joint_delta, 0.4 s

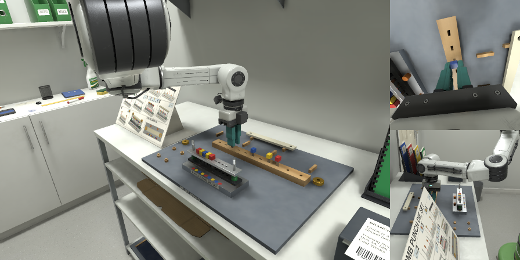R joints -74 71 96 95 -70 -86 67, 753 170 60, 0 0 -100, 100 -1 0, 15. Torso joints 486. Base. Camera 169 -333 443, 58 71 -40, 75 -66 -7

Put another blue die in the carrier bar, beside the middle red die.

R499512487512488485494485
